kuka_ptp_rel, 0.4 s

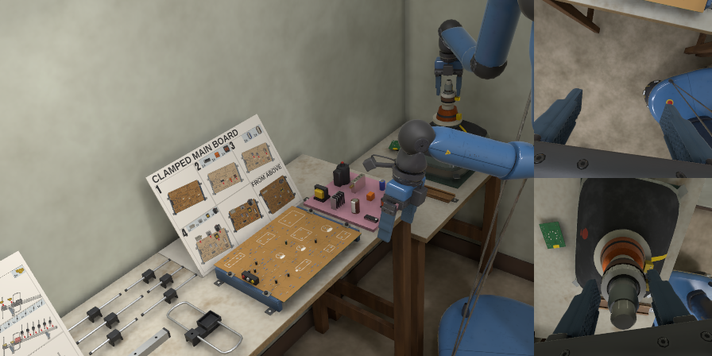R joints 73 13 84 0 -97 -154, 208 -635 279, -1 0 -100, -99 15 1, 58. L joints 17 -14 129 0 -103 135, 363 302 366, 19 6 -98, -46 -88 -14, 94. Torso joints 801. Base. Camera 321 1402 1174, 25 -82 -51, -97 -21 -12

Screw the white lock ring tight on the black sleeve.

R: PTP_REL {A1 0.10, A2 0.03, A3 -0.13, A4 0.03, A5 0.00, A6 -5.16}
